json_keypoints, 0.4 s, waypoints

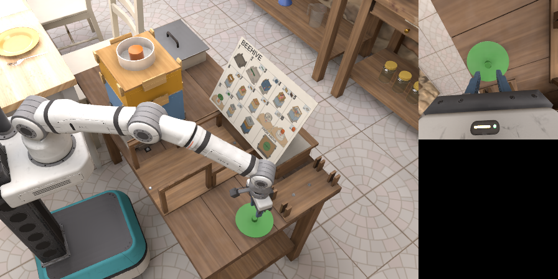R 634 -465 86, 0 0 -100, 11 99 0, 36. Base. Camera 226 -966 1288, 25 56 -79, 91 -42 0
{"arm": {"points": [633.3, -464.9, 205.9, 630.5, -492.5, 85.9, 636.9, -437.1, 85.9]}, "base": [0.0, 0.0, 0.000]}

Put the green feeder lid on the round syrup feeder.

{"arm": {"points": [631.7, -465.2, 140.1, 629.0, -493.1, 20.1, 635.4, -437.7, 20.1]}, "base": [0.1, 0.0, 0.000]}
